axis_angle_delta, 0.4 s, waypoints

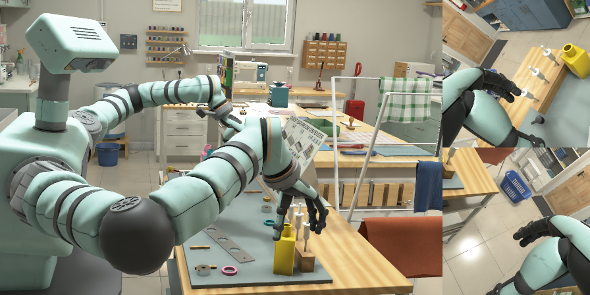R 494 -264 274, 0 0 -100, 94 34 0, 74, tips 12 -4 105, 20 83 105, 5 82 105. L 496 259 275, 1 0 -100, -94 35 -1, 60, tips 13 -3 104, 20 -75 105, 5 -76 105. Base. Camera 198 -1081 631, 18 95 -24, 98 -17 5

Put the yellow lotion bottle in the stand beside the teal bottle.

right position: 0.0 -0.1 0.0; gripper: 7.3; thumb: 0.0 0.0 0.0; index: 0.0 -0.1 0.0; middle: 0.0 0.0 0.0
left position: 2.5 -5.0 -3.3; rotation: -0.01 0.00 1.00 24.1; gripper: 7.4; thumb: 0.0 0.7 0.0; index: 0.0 -0.7 0.0; middle: 0.0 -0.7 0.0
base: 0.0 0.0 0.0
